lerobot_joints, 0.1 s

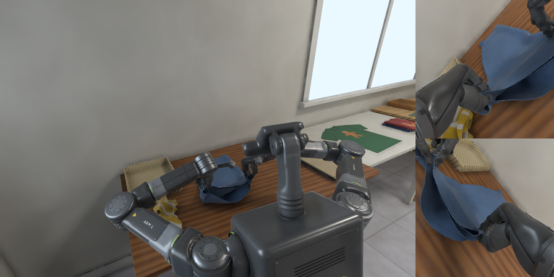R joints 113 51 -84 123 72 -67 47, 506 -114 104, 7 4 -100, 87 49 8, 0, tips 15 29 123, 21 44 123, 4 44 124, -12 47 122, -28 88 110. L joints 105 40 -71 126 62 -92 70, 492 93 117, 7 -2 -100, -98 20 -7, 0, tips 17 -32 123, 21 -44 123, 5 -43 123, -13 -47 122, -28 -49 109. Torso joints 130. Base. Camera -243 322 701, 86 -28 -41, -33 -94 -5
{"right_j1.pos": 113.4, "right_j2.pos": 51.3, "right_j3.pos": -84.4, "right_j4.pos": 122.7, "right_j5.pos": 72.4, "right_j6.pos": -67.2, "right_j7.pos": 46.9, "right_grip.pos": 0, "right_thumb_x.pos": 15.2, "right_thumb_y.pos": 29.0, "right_thumb_z.pos": 123.0, "right_index_x.pos": 20.8, "right_index_y.pos": 43.7, "right_index_z.pos": 123.2, "right_middle_x.pos": 4.0, "right_middle_y.pos": 44.5, "right_middle_z.pos": 124.2, "right_ring_x.pos": -12.5, "right_ring_y.pos": 46.8, "right_ring_z.pos": 121.8, "right_little_x.pos": -28.1, "right_little_y.pos": 88.3, "right_little_z.pos": 109.6, "left_j1.pos": 105.1, "left_j2.pos": 40.5, "left_j3.pos": -71.1, "left_j4.pos": 126.0, "left_j5.pos": 62.3, "left_j6.pos": -92.3, "left_j7.pos": 69.7, "left_grip.pos": 0, "left_thumb_x.pos": 16.6, "left_thumb_y.pos": -32.5, "left_thumb_z.pos": 122.6, "left_index_x.pos": 20.9, "left_index_y.pos": -44.2, "left_index_z.pos": 123.5, "left_middle_x.pos": 4.6, "left_middle_y.pos": -42.7, "left_middle_z.pos": 123.2, "left_ring_x.pos": -12.6, "left_ring_y.pos": -46.7, "left_ring_z.pos": 121.8, "left_little_x.pos": -27.9, "left_little_y.pos": -49.2, "left_little_z.pos": 109.3, "t1.pos": 129.7, "forward.pos": 0.0, "left.pos": 0.0, "turn_left.pos": 0.0}

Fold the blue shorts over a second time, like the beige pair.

{"right_j1.pos": 115.4, "right_j2.pos": 48.8, "right_j3.pos": -84.0, "right_j4.pos": 117.8, "right_j5.pos": 75.3, "right_j6.pos": -70.2, "right_j7.pos": 46.4, "right_grip.pos": 0, "right_thumb_x.pos": 20.3, "right_thumb_y.pos": 66.0, "right_thumb_z.pos": 105.7, "right_index_x.pos": 17.7, "right_index_y.pos": 25.0, "right_index_z.pos": 111.9, "right_middle_x.pos": 5.4, "right_middle_y.pos": 35.0, "right_middle_z.pos": 118.5, "right_ring_x.pos": -12.5, "right_ring_y.pos": 47.6, "right_ring_z.pos": 121.8, "right_little_x.pos": -27.8, "right_little_y.pos": 88.4, "right_little_z.pos": 109.8, "left_j1.pos": 107.2, "left_j2.pos": 38.8, "left_j3.pos": -69.9, "left_j4.pos": 119.8, "left_j5.pos": 65.7, "left_j6.pos": -93.1, "left_j7.pos": 65.6, "left_grip.pos": 0, "left_thumb_x.pos": 20.4, "left_thumb_y.pos": -68.9, "left_thumb_z.pos": 103.7, "left_index_x.pos": 17.4, "left_index_y.pos": -24.5, "left_index_z.pos": 111.3, "left_middle_x.pos": 5.3, "left_middle_y.pos": -34.7, "left_middle_z.pos": 118.1, "left_ring_x.pos": -12.6, "left_ring_y.pos": -47.3, "left_ring_z.pos": 121.8, "left_little_x.pos": -27.7, "left_little_y.pos": -50.0, "left_little_z.pos": 109.3, "t1.pos": 129.8, "forward.pos": 0.0, "left.pos": 0.0, "turn_left.pos": 0.0}
